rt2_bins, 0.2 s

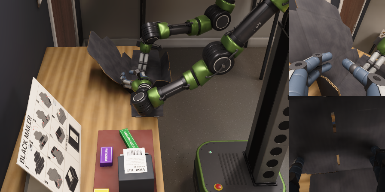R 583 -130 917, 19 1 -98, 4 100 2, 126, tips 0 -76 145, 12 75 146, -12 74 147. L 650 74 997, 52 -84 -13, -82 -54 17, 20, tips 0 19 146, 12 -18 146, -12 -18 146. Base. Camera 640 1461 1974, -4 -78 -62, -100 4 1

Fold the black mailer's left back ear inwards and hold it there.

0 128 128 128 128 128 128 16 128 128 128 128 128 128 128 128 128 118 128 129 128 128 128 214 128 128 128 128 128 128 128 128 128 128 128 128
